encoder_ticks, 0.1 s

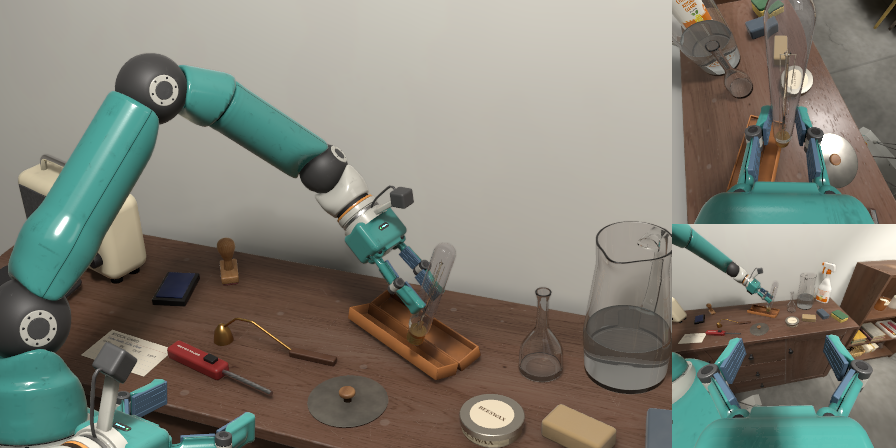R joints 10 -11 137 73 57 53, 383 -100 1161, 44 87 -23, 90 -44 3, 96. L joints 40 26 96 52 44 62, 546 415 947, 63 -43 -64, -58 -82 -2, 30. Torso joints 524. Camera 653 -871 1808, -15 86 -50, 99 14 -6
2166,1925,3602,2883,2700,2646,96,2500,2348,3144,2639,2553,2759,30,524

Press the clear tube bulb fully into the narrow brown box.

2167,1926,3602,2883,2700,2646,96,2496,2349,3135,2615,2551,2786,27,524
